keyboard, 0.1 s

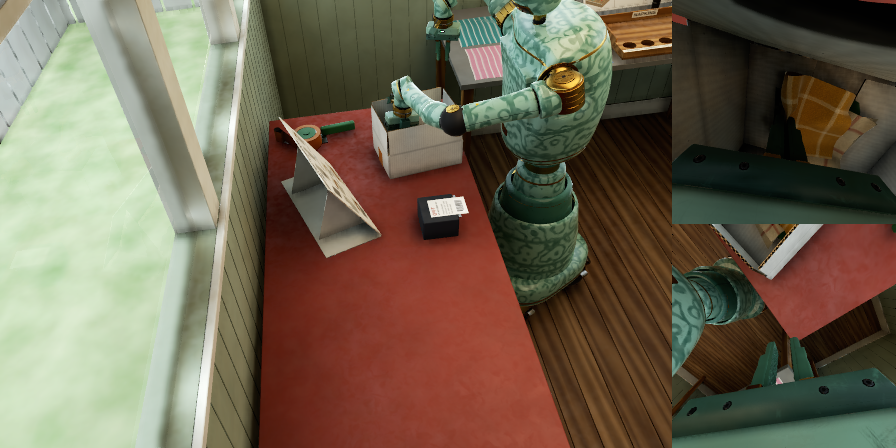R 265 1093 1936, 0 100 -1, -95 0 30, 19. L 88 1293 1712, -11 99 -9, 96 12 23, 3. Base. Camera 1353, -8 70 71, 99 11 0

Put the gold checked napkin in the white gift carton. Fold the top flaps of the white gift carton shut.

L> d5 r6 w1 l1 z2
